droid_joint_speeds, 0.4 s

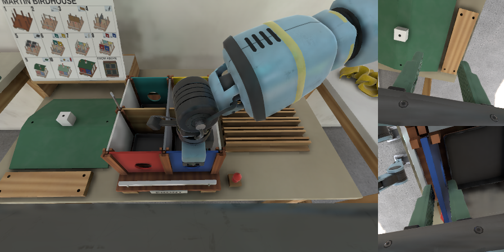R joints 135 11 -115 117 -81 63 9, 358 -8 907, 0 1 -100, 100 1 0, 21. L joints 148 72 -101 107 -74 107 -52, 424 410 1103, -1 1 -100, -100 -2 1, 50. Torso joints 419. Base. Head 0 56. Camera 179 0 1315, 57 0 -82, 0 -100 0

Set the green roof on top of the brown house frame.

[0.05, 0.03, 0.06, 0.01, 0.08, 0.06, -0.03, 0.72, -0.07, 0.00, -0.02, -0.05, -0.06, -0.06, -0.06, 0.54, 0.000, 0.000, 0.000, 0.000, 0.00, 0.00]
